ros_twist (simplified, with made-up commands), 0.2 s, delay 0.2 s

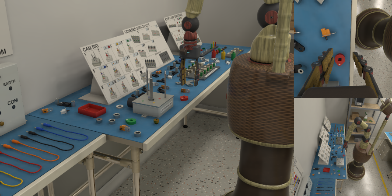R 391 14 84, -1 0 -100, -100 2 1, 53. Base. Camera -137 1559 615, 41 -84 -35, -90 -43 -2

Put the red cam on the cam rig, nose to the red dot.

twist: {linear: {x: 0.028, y: 0.088, z: -0.032}, angular: {x: -0.01, y: 0.00, z: -0.29}}
gripper: {position: 0.052}
cmd_vel: {linear: {x: 0.000, y: 0.000}, angular: {z: 0.00}}
